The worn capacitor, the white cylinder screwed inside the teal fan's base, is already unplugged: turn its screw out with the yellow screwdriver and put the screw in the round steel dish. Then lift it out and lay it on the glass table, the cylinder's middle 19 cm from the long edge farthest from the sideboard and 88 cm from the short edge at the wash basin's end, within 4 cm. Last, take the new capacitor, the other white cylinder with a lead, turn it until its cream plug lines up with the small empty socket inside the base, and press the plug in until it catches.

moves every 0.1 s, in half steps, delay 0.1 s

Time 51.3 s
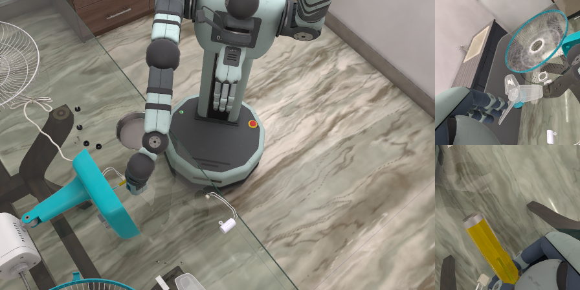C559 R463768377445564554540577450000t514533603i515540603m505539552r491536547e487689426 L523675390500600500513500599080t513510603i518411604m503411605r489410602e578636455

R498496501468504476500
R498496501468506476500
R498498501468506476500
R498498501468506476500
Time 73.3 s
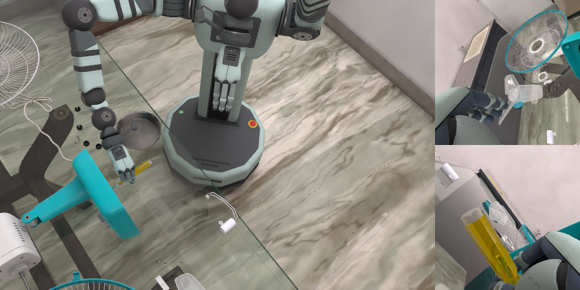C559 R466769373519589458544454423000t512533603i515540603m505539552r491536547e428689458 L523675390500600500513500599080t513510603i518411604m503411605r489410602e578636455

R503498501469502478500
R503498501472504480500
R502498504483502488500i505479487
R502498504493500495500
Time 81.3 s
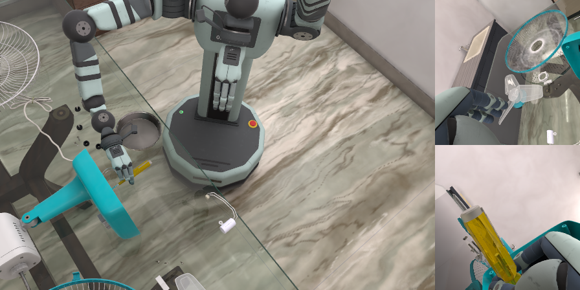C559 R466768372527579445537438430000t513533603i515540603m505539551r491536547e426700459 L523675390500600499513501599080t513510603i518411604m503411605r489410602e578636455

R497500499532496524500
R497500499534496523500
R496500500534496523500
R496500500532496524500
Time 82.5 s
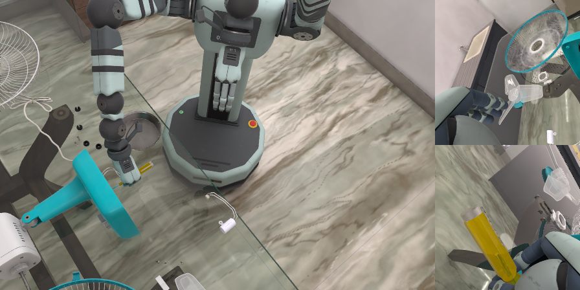C559 R464769374482598510556518419000t514533603i515540603m505539551r491536547e450672443 L523675390500600499513501599080t513510603i518411604m503411605r489410602e578636455

R495502503533498526500
R496500502532498524500
R495500503532498524500
R494500501534498523500
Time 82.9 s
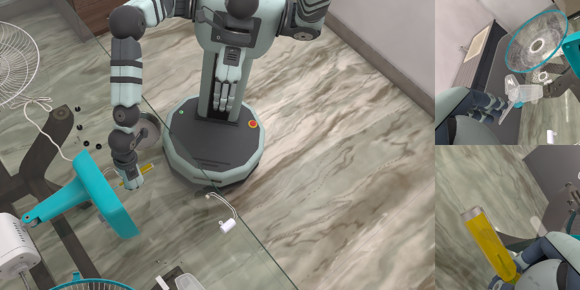C559 R463769375465589530553546428000t514533603i515540603m505539551r491536547e464673436 L523675390500600499513500599080t513510603i518411604m503411605r489410602e578636455

R495500503532498524500
R495500503532496524500
R495500503532496524500
R495500503532498524500
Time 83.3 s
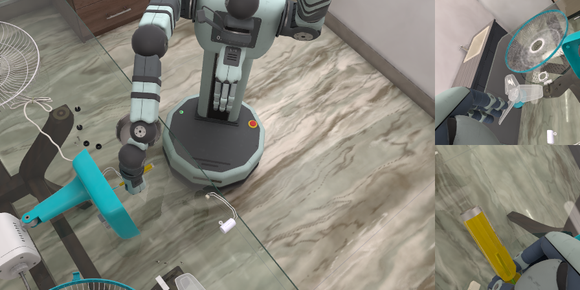C559 R462769375450572548545569443000t514533603i515540603m505539551r491536547e478680429 L523675390500600499513501599080t513510603i518411604m503411605r489410602e578636455

R493498504532498524500
R493498504532498524500
R495498503524498517500
hold
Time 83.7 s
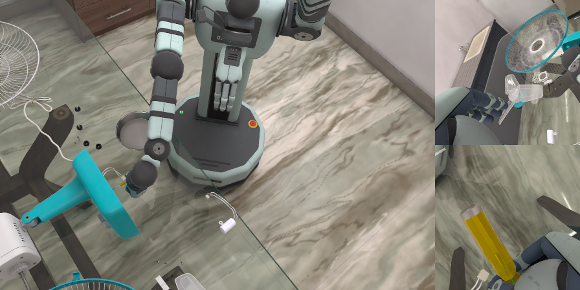C559 R462768375438551560533586461000t515533603i515540603m505539551r491536547e489699425 L523675390500600499513501599080t513510603i518411604m503411605r489410602e578636455

Rt503532481
R495496507
R495496507501502502500
hold
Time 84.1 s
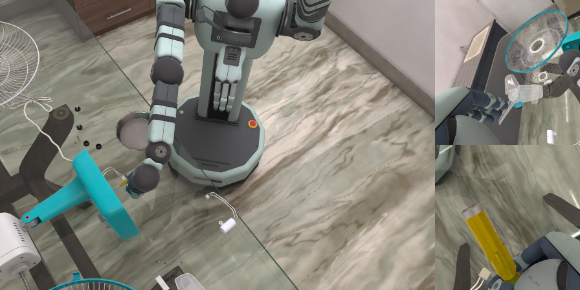C559 R462768375437548561532587464000t515533603i515540603m505539551r491536547e489705425 L523675390500600499513501599080t513510603i518411604m503411605r489410602e578636455

R496498504
hold
R497496508t502532481
R496496506490502494500
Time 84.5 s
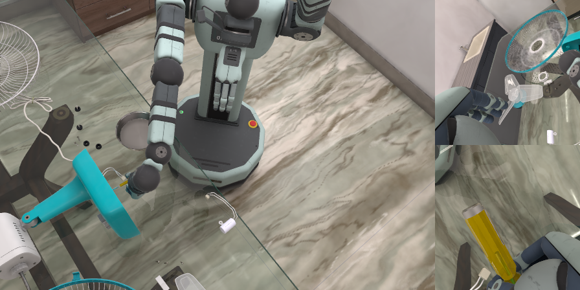C559 R462768375437548561532588464000t515533603i515540603m505539551r491536547e489706425 L523675390500600500513500599080t513510603i518411604m503411605r489410602e578636455

R496496506479504484500
R496496504471506478500
R496496504469506478500
R497496504469506478500
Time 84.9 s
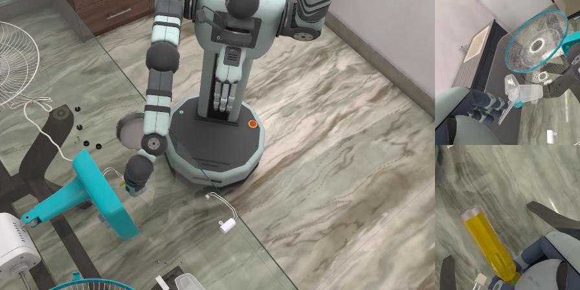C559 R462769376445564554541577451000t513533603i515540603m505539551r491536547e486691426 L523675390500600500513500599080t513510603i518411604m503411605r489410602e578636455

R498496501468506476500
R497496499468504476500
R496496502466504477500t505532481
R496496502468506476500
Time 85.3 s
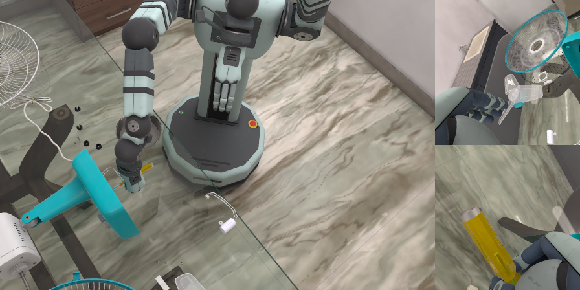C559 R463769375458582538550556434000t513534603i515540603m505539552r491536547e472677431 L523675390500600500513500599080t513510603i518411604m503411605r489410602e578636455

R498498501468506476500
R498498501469506478500
R496498502468506476500
R498498501468504476500
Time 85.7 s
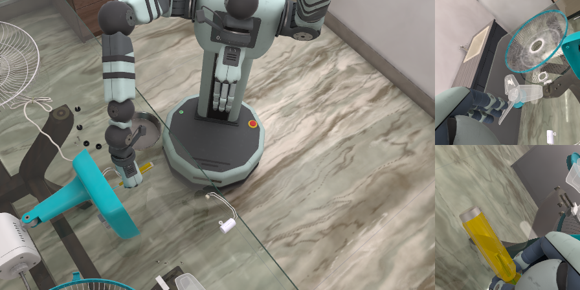C559 R464769375474595519555530422000t513534603i515540603m505539552r491536547e458672439 L523675390500600500513500599080t513510603i518411604m503411605r489410602e578636455

R498498501468504476500
R498498501468506476500
R498498501469506478500
R496498502469504478500
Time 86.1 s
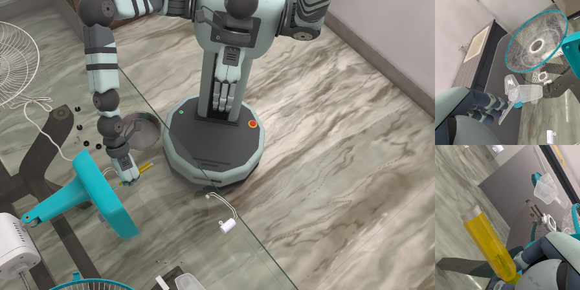C559 R464769374492600496555502417000t513534603i515540603m505539552r491536547e444674447 L523675390500600500513500599080t513510603i518411604m503411605r489410602e578636455

R499498503468504476500
R499500503470504475500
R499500503471504477500t506532481
R498500501469504478500
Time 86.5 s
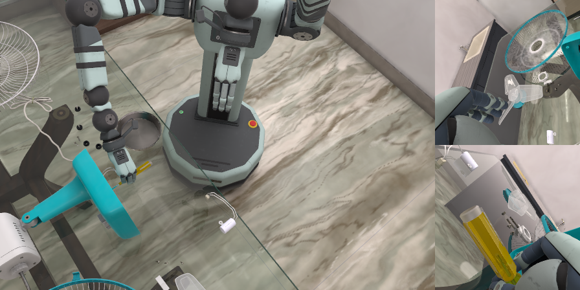C559 R465769373508596474551474418000t512534603i515540603m505539552r491536547e433681454 L523675390500600500513500599080t513510603i518411604m503411605r489410602e578636455

R501500502468504476500
R501500502468504476500
R501500502469504478500
R501500502469504478500
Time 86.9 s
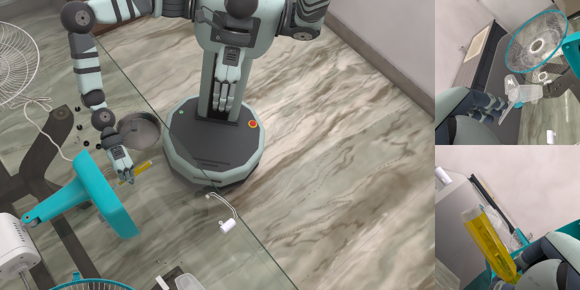C559 R466769372522585453541448426000t513534603i515540603m505539552r491536547e427692459 L523675390500600500513500599080t513510603i518411604m503411605r489410602e578636455

R501498502468504476500
R502498504478502482500
hold
hold
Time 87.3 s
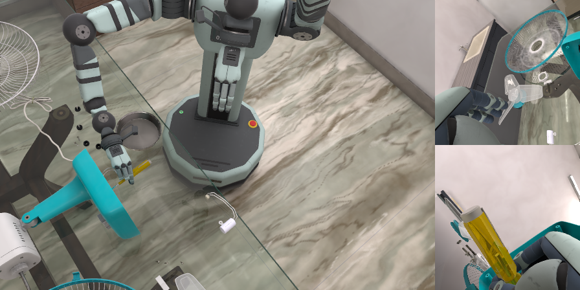C559 R466768372532571437531430436000t513534603i515540603m505539552r491536547e425704460 L523675390500600500513500599080t513510603i518411604m503411605r489410602e578636455

hold
hold
R503500501
hold
R502498499
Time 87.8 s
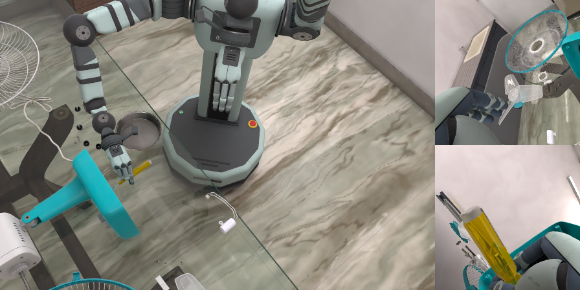C559 R466768372532571438531430436000t513534603i515540603m505539551r491536547e425704459 L523675390500600500513500599080t513510603i518411604m503411605r489410602e579636455

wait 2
R501498502
Rt507532481 Lt508496501i500497499m500499500
Lt533475500i501490495m500490498r500496499
Lt549450488i503477486m500482496r499488495
Lt540429470i504473480m500467485r497481490
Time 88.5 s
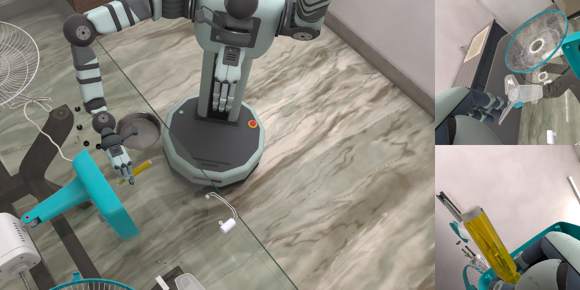C559 R466768372532571437531430436000t513534603i515540603m505539551r491536547e426704459 L523675390500600500513500599080t524504605i518408603m503408605r489409602e578636455

Lt506426460m500475486r497478487
Rt506531481i506476483 Lt486448469i502490490m500482486r497485490
Lt481473484i501495495m500492492r498488489
Rt506530481i506477484 Li501496496
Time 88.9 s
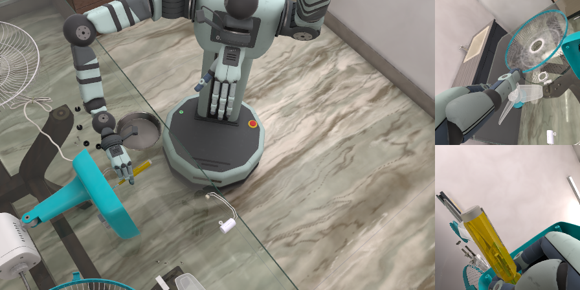C559 R466768372532571438531430436000t513534603i515540603m505539551r491536547e426704459 L523675390500600500513500599030t559423568i521384587m503376590r486385589e578636455

Lt494496498
Rt506531481 L501516506498504501500t497498500i500500499
R500498500 L498538514496510502500i500500499
L496562520496516502500i500498498
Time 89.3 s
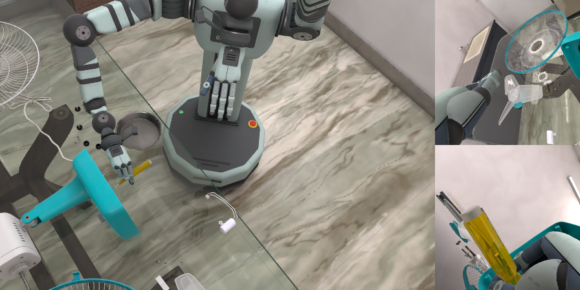C559 R466768372532571437531430436000t513534603i515540603m505539551r491536547e426704459 L523677390500600499514501599024t547413563i522381584m503372586r485379582e580636455

Ri506476484 L493584526496522504500t500500499
Rt506532482 L491598531494526505500
L488602535492526506500i500499499
L488604535494528505500i500499498
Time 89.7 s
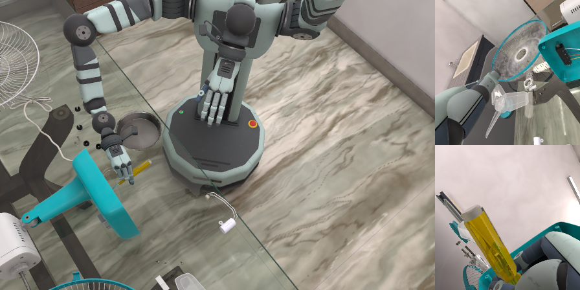C559 R466768372532571438531430436000t513534603i515540603m505539551r491536547e426704459 L521693395497600495528505596025t546413562i522379581m503372586r485379582e590638448

L488604535494528505500e516532452
L489604532493528504500e506536450
L489604532493528504500i500499499
L489606532494528505500
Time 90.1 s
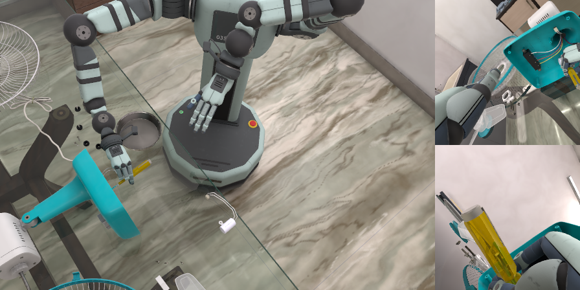C559 R466768372532571438531430436000t513533603i515540603m505539551r491536547e426704459 L517716402493599491547511588025t547413562i522380582m503372586r485379582e594644439

L488604535494526505500
Rt507532481 L488602530494526505500i500499498
L486600525494526505500
Rt506532481 L483590515493522504500e482576446
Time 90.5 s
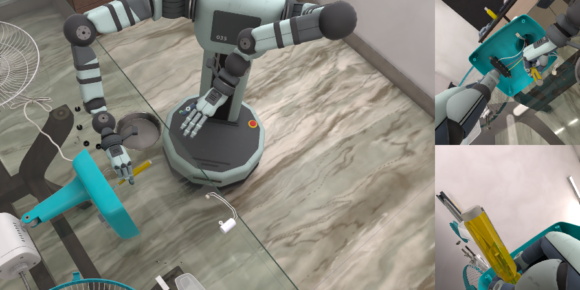C559 R466768372532571437531430436000t513533603i515540603m505539551r491536547e426704459 L514738409487599488563517576025t547413562i522379581m503372586r485379582e591654429

L480576505493518504500i500499499e486572453
R501500502 L476564496496514504500
L472558489497512504500
L471556481496512502500i500499498
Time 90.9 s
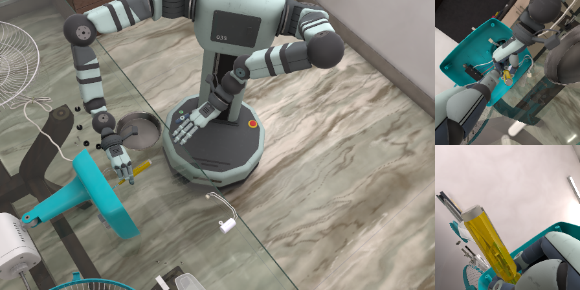C559 R466768372532571437531430436000t514533603i515540603m505539551r491536547e426704459 L510755410483598486572522565025t547413562i522379582m503372586r485379582e587668420

L469554478496512502500
L471548478499510503500
L475540481499508503500i500499499
L486526489
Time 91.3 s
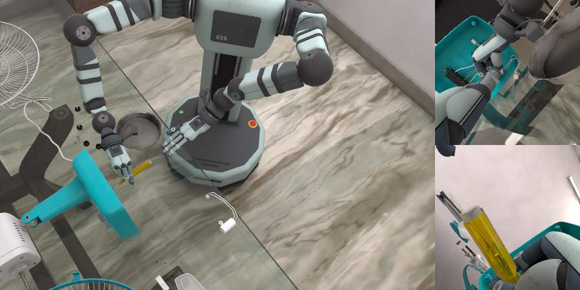C559 R466768372532571438531430436000t513533603i515540603m505539551r491536547e426704459 L503767405481597486577523559024t547413562i522380583m503372586r485379582e584680415

L495508498
Li501498498
hold
hold
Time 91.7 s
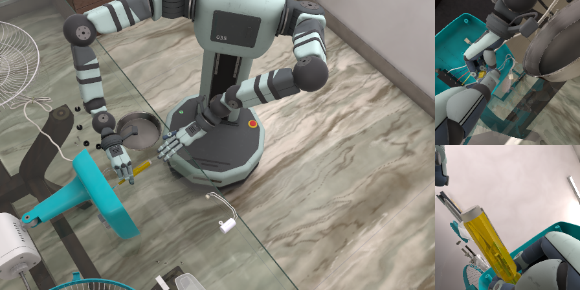C559 R466768372532571437531430436000t513533603i515540603m505539551r491536547e426704459 L501771404480597486578524557025t547413562i522379581m503372586r485379582e583683415

Li500499499
hold
L503498501
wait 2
L495498498
L488498495
L486500494
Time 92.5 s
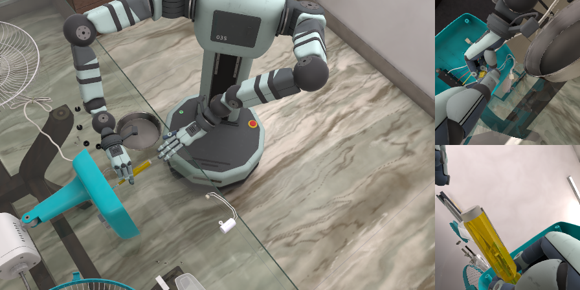C559 R466768372532571437531430436000t513533603i515540603m505539551r491536547e426704459 L501770404480597486578524557026t547413562i523378580m503372586r485379582e582683415

L486500494
hold
hold
hold
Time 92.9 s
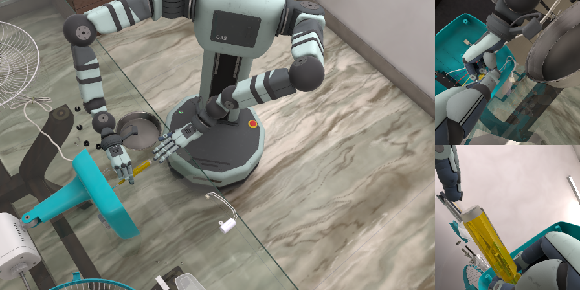C559 R466768372532571437531430436000t513533603i515540603m505539551r491536547e426704459 L498770402480597486578524557026t547413562i523378580m503372586r485379582e580683415

L500498500
L496496497
L492494497
L492494497
L495496498
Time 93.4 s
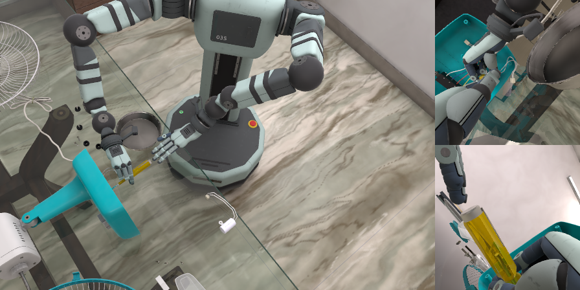C559 R466768372532571437531430436000t513533603i515540603m505539551r491536547e426704459 L496770402480597486578524557026t547413562i523378580m503372586r485379582e579683415

Rt507532481 L499498498
L500500500
L500500500
hold
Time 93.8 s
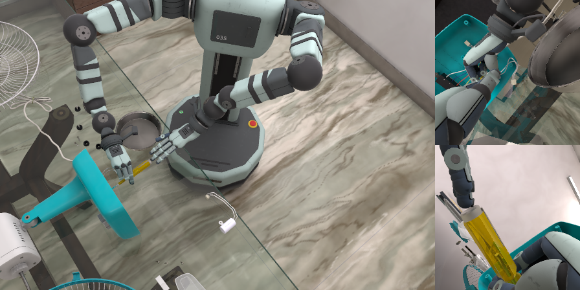C559 R466768372532571437531430436000t514533603i515540603m505539551r491536547e426704459 L496770401480597486578524557026t547413562i523378580m503372586r485379582e579683415

hold
Lm501499499
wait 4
Rt505530483i505478486
Rt502514494i502489495m500500501
Rt500499500i500499500
Ri500500499
Ri500500499 Lm500499498
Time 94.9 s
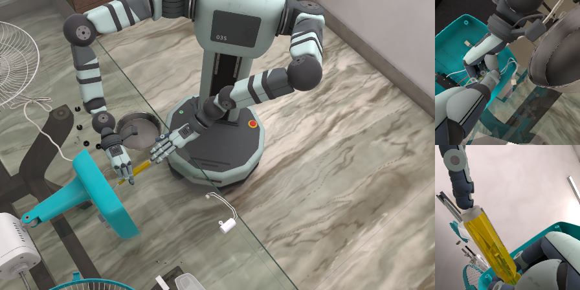C559 R466768372532571438531430436000t513531604i515541604m505539552r491536547e426704459 L495770401480597486578524558025t547413562i523378580m504372586r485379582e579683415

Rt501500500i500501500
R503498501t500499500i499503501r500500501 Lm500498498
Rt500497500i499504500m500499501
R503498501498500501500 Lm500498498
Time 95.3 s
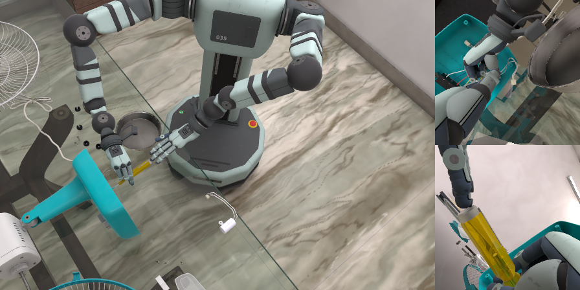C559 R466768372532571438531430436000t514530604i514543604m505539552r491536547e426704459 L495770401480597486578524557025t547413562i523378580m504372586r485379582e579683415

Rt500499500
hold
Rt500501500
Lm500498497
R504498503
R507498505
